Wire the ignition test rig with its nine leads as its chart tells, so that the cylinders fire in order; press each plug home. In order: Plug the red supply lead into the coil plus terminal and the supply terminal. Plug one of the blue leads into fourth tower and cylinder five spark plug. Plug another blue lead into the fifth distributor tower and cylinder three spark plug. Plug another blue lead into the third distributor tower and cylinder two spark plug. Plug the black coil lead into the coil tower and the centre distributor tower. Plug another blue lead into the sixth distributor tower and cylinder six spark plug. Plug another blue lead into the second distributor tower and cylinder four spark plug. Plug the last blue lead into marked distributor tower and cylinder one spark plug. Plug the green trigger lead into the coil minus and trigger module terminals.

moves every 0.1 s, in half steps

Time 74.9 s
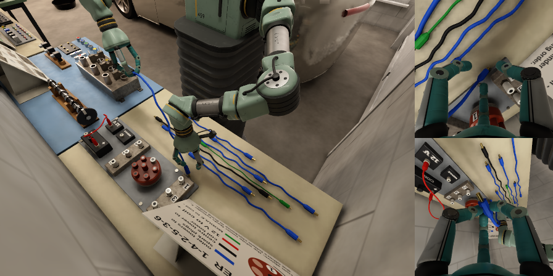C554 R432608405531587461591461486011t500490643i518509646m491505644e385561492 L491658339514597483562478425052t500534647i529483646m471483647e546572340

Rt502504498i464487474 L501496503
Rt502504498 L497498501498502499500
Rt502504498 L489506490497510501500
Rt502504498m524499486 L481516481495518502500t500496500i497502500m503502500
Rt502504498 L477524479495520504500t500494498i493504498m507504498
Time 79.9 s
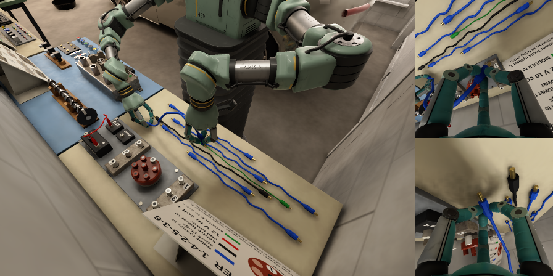C554 R435667393538586467590457493012t500489644i517509646m489503644e397598480 L500620338500600500576500436010t500510645i513493645m488493645e570551339

Rt500499500i501500500m500501500
Rt500499500i502501500m499503500
Rt500497500i502502500m498503500
Rt500496500i502502500m497503500
Rm497503500 Lm529514478
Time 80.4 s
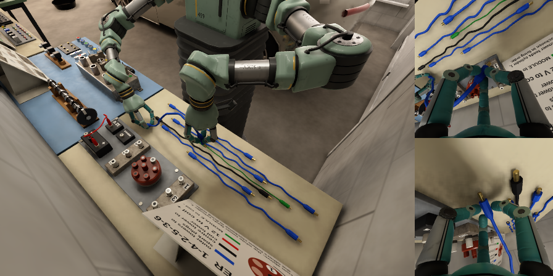C554 R435668393538586466590458493020t500485644i521512647m487506644e398599479 L500620338501600500577500436010t500510645i513493645m488493645e569551339

Rt500497500
Rt500496502i498499500m496503502
Rt500495502m496503502
R500494504t500491502i502501500m492505502 Li469510479
R495482509502500501500t500491501i504503500m492505501
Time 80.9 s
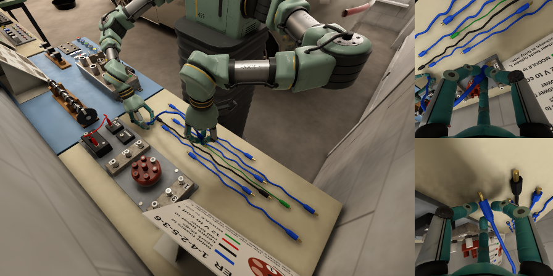C554 R435668393538586466590458493031t500477646i521512647m480511646e398599479 L500620338501600500576500436010t500510645i513492645m488493645e569551339

R491466513503502504500t500495501i503502500m496503501 Lt500483490
R490458515508508506500t500491500i507504500m492505500 L501496503
R493460514511512510500t500493500
R499468511518518514500i505503500
R502476510522522518500
